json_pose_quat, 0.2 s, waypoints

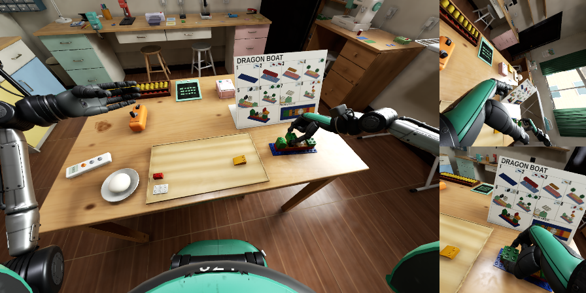R 491 -282 106, -2 44 -90, 100 8 1, 15, tips 16 25 124, 15 65 125, 7 45 63, -10 43 56, -22 42 51. L 497 240 299, 0 -99 13, -93 5 37, 96, tips 15 12 123, 21 -106 124, 4 -106 125, -13 -107 122, -28 -104 102. Base. Head -2 44. Camera 142 -3 511, 61 -2 -79, -3 -100 0
{"right": {"position": [0.491, -0.282, 0.106], "rotation": [0.160, -0.661, -0.716, -0.156], "gripper": 0.015, "thumb": [0.016, 0.025, 0.124], "index": [0.015, 0.065, 0.125], "middle": [0.007, 0.045, 0.063], "ring": [-0.010, 0.043, 0.056], "little": [-0.022, 0.042, 0.051]}, "left": {"position": [0.497, 0.240, 0.299], "rotation": [0.623, 0.546, -0.371, 0.419], "gripper": 0.096, "thumb": [0.015, 0.012, 0.123], "index": [0.021, -0.106, 0.124], "middle": [0.004, -0.106, 0.125], "ring": [-0.013, -0.107, 0.122], "little": [-0.028, -0.104, 0.102]}, "base": [0.000, 0.000, 0.000], "head": [-0.033, 0.774]}

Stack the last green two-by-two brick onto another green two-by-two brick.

{"right": {"position": [0.502, -0.331, 0.114], "rotation": [0.159, -0.667, -0.711, -0.157], "gripper": 0.001, "thumb": [0.020, 0.064, 0.108], "index": [0.022, 0.028, 0.107], "little": [-0.021, 0.041, 0.051]}}
